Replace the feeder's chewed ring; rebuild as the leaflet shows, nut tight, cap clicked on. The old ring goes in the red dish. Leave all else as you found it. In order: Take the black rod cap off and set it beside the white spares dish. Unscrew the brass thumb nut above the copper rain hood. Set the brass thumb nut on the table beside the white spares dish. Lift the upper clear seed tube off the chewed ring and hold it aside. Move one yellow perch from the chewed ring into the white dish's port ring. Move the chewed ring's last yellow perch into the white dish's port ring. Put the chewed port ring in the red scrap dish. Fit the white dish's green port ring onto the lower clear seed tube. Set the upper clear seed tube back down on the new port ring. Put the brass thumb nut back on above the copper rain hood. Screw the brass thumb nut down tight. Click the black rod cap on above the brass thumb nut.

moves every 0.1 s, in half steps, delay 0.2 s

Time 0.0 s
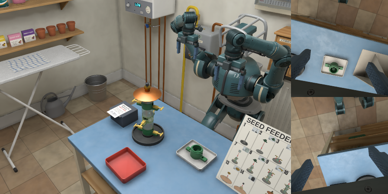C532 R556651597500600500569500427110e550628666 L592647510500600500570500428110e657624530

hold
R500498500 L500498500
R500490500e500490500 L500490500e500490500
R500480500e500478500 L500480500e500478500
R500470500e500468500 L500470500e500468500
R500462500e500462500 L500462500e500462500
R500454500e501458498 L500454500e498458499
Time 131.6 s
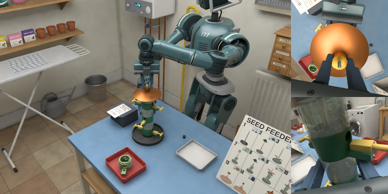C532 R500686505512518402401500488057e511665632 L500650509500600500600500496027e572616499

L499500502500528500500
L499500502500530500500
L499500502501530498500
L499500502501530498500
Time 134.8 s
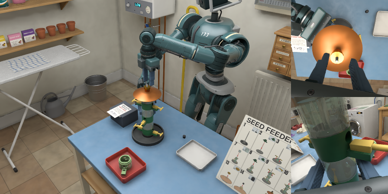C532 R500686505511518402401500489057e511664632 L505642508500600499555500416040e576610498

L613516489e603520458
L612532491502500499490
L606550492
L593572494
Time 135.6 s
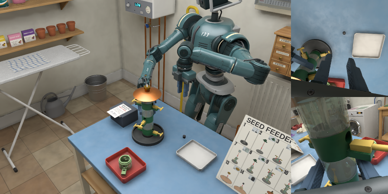C532 R500686505511518402401500489057e511664632 L543663505499600500555500416030e615623486

L515616500
L510614501
L510610501e502516501
L510596501e499512498
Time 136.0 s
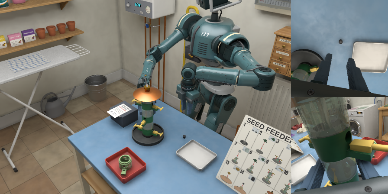C532 R500686505511518402401500489057e511664632 L547688505500600500555500416030e620630486

L506570500e497508497
L504542501
L500516500
L500504500
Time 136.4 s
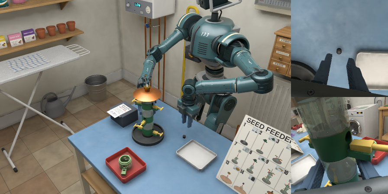C532 R500686505511518402401500489057e511664632 L548704505500600500555500416030e619632486

hold
hold
L497524497
L494550492
L492564492
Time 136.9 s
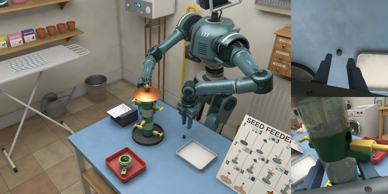C532 R500686505511518402401500489057e511664632 L548707505500600500555500416030e618632486

L492562492
L495552496
L498538499500502500500
L500520500
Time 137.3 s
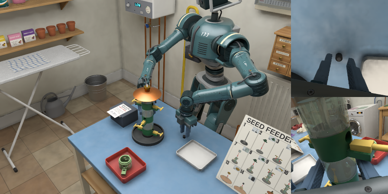C532 R500686505511518402401500489057e511664632 L546719503500600500555500416030e613635486

L500504500500500500500
hold
L500498500500500500470
hold
hold
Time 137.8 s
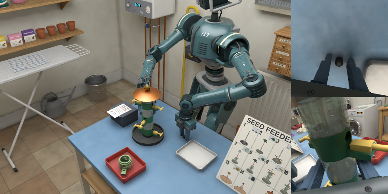C532 R500686505511518402401500489057e511664632 L546722503500600500554500416026e612636486

L500500500
hold
hold
hold
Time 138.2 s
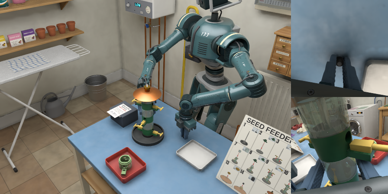C532 R500686505511518402401500489057e511664632 L546722503500600500554500416013e612636486

hold
L500478500
L498452499
L496420501
L494398500
L492384500
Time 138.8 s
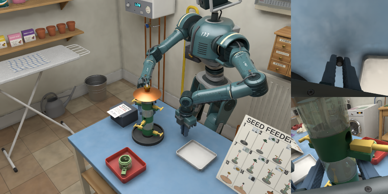C532 R500686505511518402401500489057e511664632 L546712503500600500554500416013e615634486

L492380500
L491378502e499470502
L489378501e494468500
L487378501e485472500
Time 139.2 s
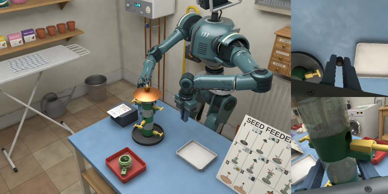C532 R500686505511518402401500489057e511664632 L544687503500600500554500416013e618629486

L483380502e475468501
L472384503
L456390502
L432404504
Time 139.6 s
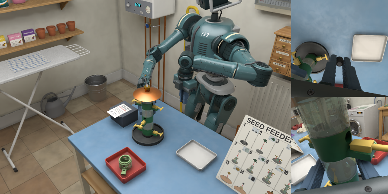C532 R500686505511518402401500489057e511664632 L539658504500600500554500416013e612621487

L413418507
L397442511
L389462513
L387482511e399470545
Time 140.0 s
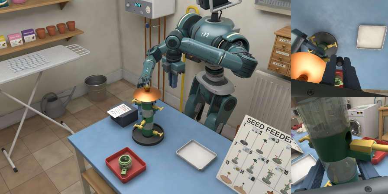C532 R500686505511518402401500489057e511664632 L523643505501600501554500416013e593612491

L394494508498498501500
L417500506
L443504505
L471504500
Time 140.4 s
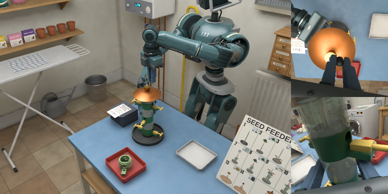C532 R500686505511518402401500489057e511664632 L500640508501600501555500416013e573608501

L492502498499500502500
hold
hold
L507508504
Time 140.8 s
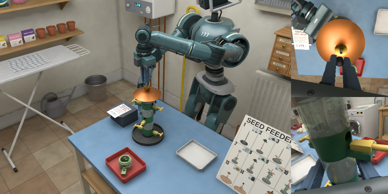C532 R500686505511518402401500489057e511664632 L498641508500600500555500416013e570608503

L514516508
L513516506
L505512504
L501510502
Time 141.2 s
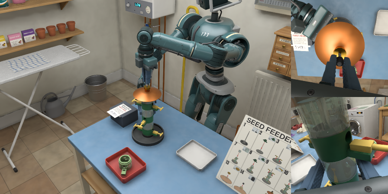C532 R500686505511518402401500489057e511664632 L500643509500600500555500416013e572609501

L500510500
L500514500
L500522500
L500520500
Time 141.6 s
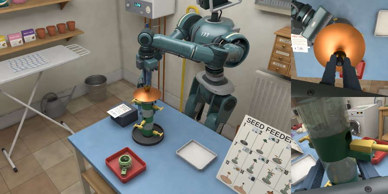C532 R500686505511518402401500489057e511664632 L500646509500600500555500416013e572610500

L502524501
L502530501
L502536501
L502536501
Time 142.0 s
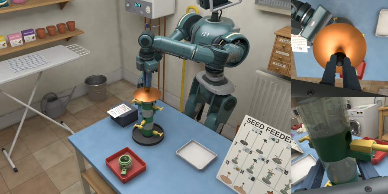C532 R500686505511518402401500489057e511664631 L500646509498600500555501416014e573611500

hold
hold
hold
L502514501
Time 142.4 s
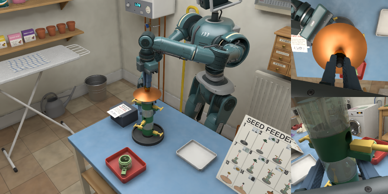C532 R500686505511518402401500489057e511664631 L500647509498600500555501416014e573611499

L502502501501500496536
L502500501
hold
hold
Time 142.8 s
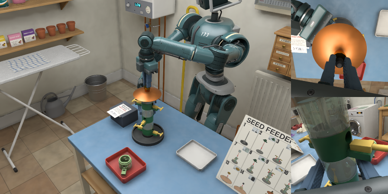C532 R500686505511518402401500489057e511664632 L500647509500600500555500416030e573611500

hold
hold
R500500500500500500528 L500496500
L502478501
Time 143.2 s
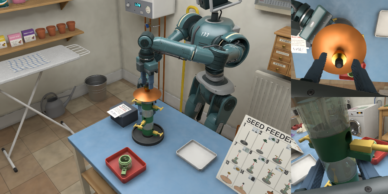C532 R500686505511518402401500489057e511664632 L500647509500600500555500416050e573611500

L508460500
L532458498
R501502504 L559466495e552484477
R499498520 L589482493e582484466
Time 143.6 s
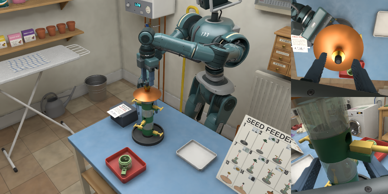C532 R500686505511518402401500489085e511664632 L505640509500600500555500416050e574609499

R496492545 L605494496e597494462
R490488574 L607500496
R489482594 L599500496
R489484603 L575500498
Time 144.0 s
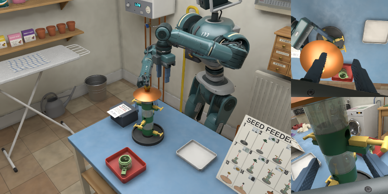C532 R499684517511518402401500489085e504663642 L526638507499600500555500416050e593608492

R490482597 L551500497
R492486575 L525500499
R495490550
R498496524
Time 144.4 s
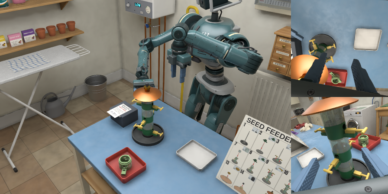C532 R497680534511518402401500489085e497659662 L536638507500600500555500416050e603611489

R500500508
hold
hold
hold
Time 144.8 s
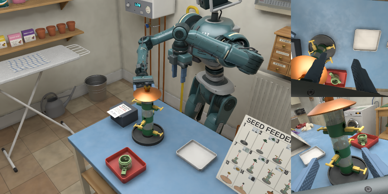C532 R497680537511518402401500489085e497658665 L536638507500600500555500416050e603611489

hold
hold
hold
hold
